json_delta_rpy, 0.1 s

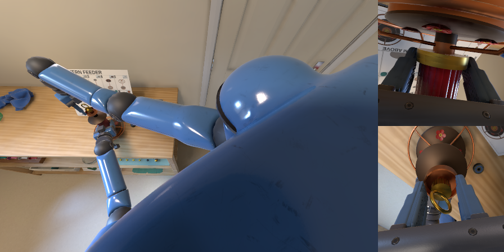R 712 7 1085, 0 0 -100, 12 -99 0, 42. L 710 7 929, 88 -29 -37, 32 95 0, 65. Base. Camera 76 -49 1584, 34 -37 -86, -73 -68 0

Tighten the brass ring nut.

{"right": {"position": {"x": 0.2, "y": -0.3, "z": 0.3}, "grip": 0.16}, "left": {"grip": 0.57}}
